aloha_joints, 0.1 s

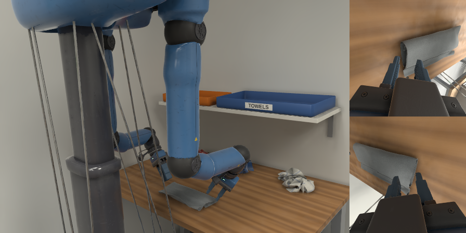R joints -2 -11 95 33 -85 -17, 355 -83 53, -2 54 -84, 27 -80 -53, 34. L joints 19 -8 92 31 -96 -35, 354 192 51, -2 -55 -84, -27 -80 53, 34. Torso joints 770. Camera -565 -805 623, 69 69 -20, 70 -71 -5
[0.337, -0.146, 1.607, 0.537, -1.678, -0.613, 0.36, -0.042, -0.192, 1.656, 0.579, -1.475, -0.297, 0.37, 0.770]

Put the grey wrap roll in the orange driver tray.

[0.382, -0.135, 1.559, 0.588, -1.682, -0.535, 0.36, 0.003, -0.197, 1.627, 0.635, -1.463, -0.230, 0.37, 0.770]
